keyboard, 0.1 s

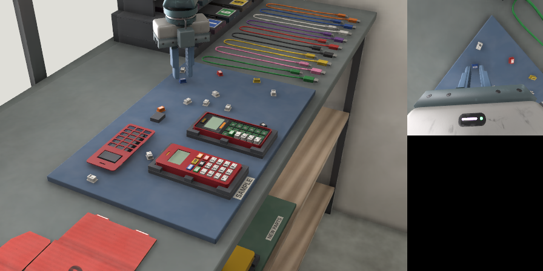R -45 516 998, 1 100 0, 95 -1 31, 19. Camera 556, 0 57 82, 100 0 0

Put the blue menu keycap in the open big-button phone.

> d1 f2 w1
